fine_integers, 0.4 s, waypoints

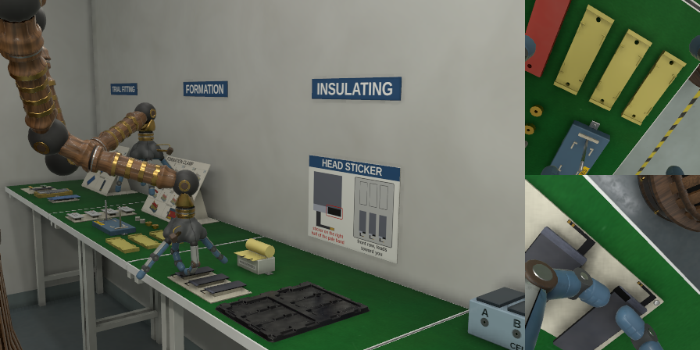R 513 -32 31, -2 5 -100, -26 96 5, 16, tips 0 -17 163, 146 0 157, 0 19 164, -143 0 160. L 478 471 222, 0 0 -100, 0 -100 0, 195, tips 0 110 179, 110 0 179, 0 -110 179, -110 0 179. Camera 168 -1693 591, 34 93 -15, 94 -34 0
51311,-3178,3140,4099,-31019,-791,1644,0,-1722,16280,14614,2,15723,-23,1883,16370,-14311,2,16017,47842,47050,22162,31411,-6,-34,19540,0,10977,17883,10977,3,17882,2,-10976,17884,-10981,3,17880

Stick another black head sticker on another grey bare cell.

51338,-3193,3557,3150,-31130,-922,838,0,-1487,16281,14614,2,15823,-10,1536,16300,-14511,2,15817,47841,47051,22155,31422,-15,-28,19540,0,10977,17883,10977,3,17882,3,-10976,17884,-10981,4,17880
